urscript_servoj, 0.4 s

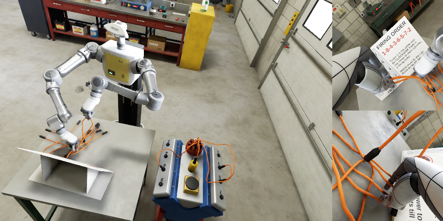R joints 73 29 -81 71 103 -38 -55, 734 17 27, 24 5 -97, -8 100 3, 6, tips 16 34 134, 17 66 135, 7 47 81, -11 44 71. L joints 75 52 -57 121 57 -92 77, 649 120 312, 0 0 -100, -100 4 0, 0, tips 17 -44 134, 18 -55 136, 7 -48 68, -11 -47 61. Torso joints 776. Base. Camera 1325 742 1200, -73 -17 -66, -34 93 14
servoj([1.2730, 0.5078, -1.4124, 1.2460, 1.8041, -0.6575, -0.9573]) # right
rq_move(241) # right
set_thumb([0.016, 0.034, 0.134]) # right
set_index([0.017, 0.066, 0.135]) # right
set_middle([0.007, 0.047, 0.081]) # right
set_ring([-0.011, 0.044, 0.071]) # right
servoj([1.3064, 0.9137, -0.9953, 2.1067, 0.9892, -1.6128, 1.3384]) # left
rq_move(255) # left
set_thumb([0.017, -0.044, 0.134]) # left
set_index([0.018, -0.055, 0.136]) # left
set_middle([0.007, -0.048, 0.068]) # left
set_ring([-0.011, -0.047, 0.061]) # left
set_torso([0.776])
set_base([0.000, 0.000, 0.0000])

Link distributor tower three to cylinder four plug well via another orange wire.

rq_move(255) # right
set_thumb([0.017, 0.040, 0.134]) # right
set_index([0.018, 0.058, 0.136]) # right
set_thumb([0.022, -0.080, 0.115]) # left
set_index([0.026, -0.019, 0.114]) # left
set_middle([0.007, -0.048, 0.067]) # left
set_ring([-0.011, -0.046, 0.060]) # left
set_base([0.000, 0.000, -0.0001])
